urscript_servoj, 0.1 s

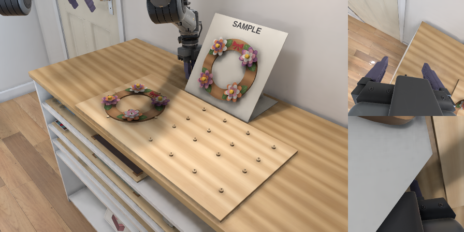R joints 22 2 -19 48 -11 -75 144, 496 -183 23, -7 -13 -99, -89 45 0, 23. L joints 5 2 29 99 -53 -75 25, 508 380 222, 45 0 -89, 0 -100 0, 94. Torso joints 786. Base. Camera -539 -684 612, 72 40 -57, 49 -87 0
servoj([0.3908, 0.0271, -0.3368, 0.8454, -0.1841, -1.3047, 2.5108]) # right
rq_move(193) # right
servoj([0.0926, 0.0309, 0.5147, 1.7281, -0.9214, -1.3089, 0.4301]) # left
rq_move(0) # left
set_torso([0.786])
set_base([0.000, 0.000, 0.0000])

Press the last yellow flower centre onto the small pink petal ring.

servoj([0.4011, 0.0240, -0.3402, 0.8143, -0.1770, -1.2831, 2.5062]) # right
set_base([0.000, 0.000, -0.0001])
